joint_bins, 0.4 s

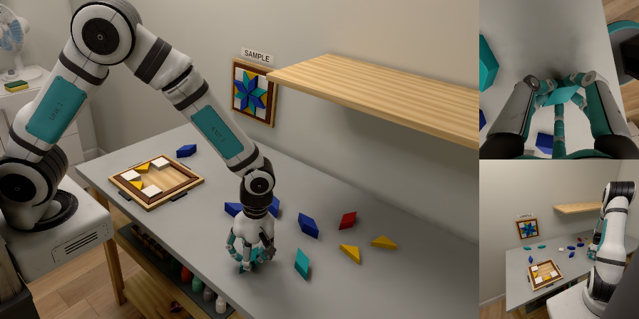R joints 45 28 114 0 37 -142, 402 -337 31, 0 0 -100, -13 99 0, 37, tips 0 -19 146, 26 -9 146, 17 24 147, -18 25 146, -26 -9 146. Torso joints 622. Base. Camera -114 -735 722, 64 56 -52, 68 -73 4

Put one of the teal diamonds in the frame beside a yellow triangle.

119 103 141 131 140 132 35 128 128 128 128 128 128 128 129 128 128 128 128 128 128 128 128 128 128 128
